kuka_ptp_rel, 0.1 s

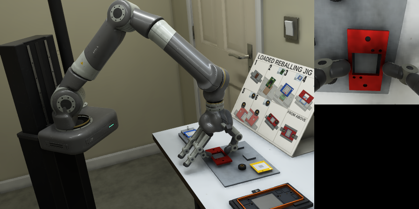R joints -34 38 -33 97 9 62 111, 623 92 22, 0 0 -100, -73 -69 0, 46, tips 0 -36 159, 30 124 157, 0 34 161, -30 124 157. Torso joints 660. Base. Camera 1036 -916 644, -50 79 -35, 86 49 -13

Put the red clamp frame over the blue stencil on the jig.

GRIP(31.2)
SET_thumb({thumb_x 0.0, thumb_y 1.2, thumb_z -0.2})
SET_index({index_x 0.0, index_y -1.1, index_z 1.0})
SET_ring({ring_x 0.0, ring_y -1.1, ring_z 1.0})
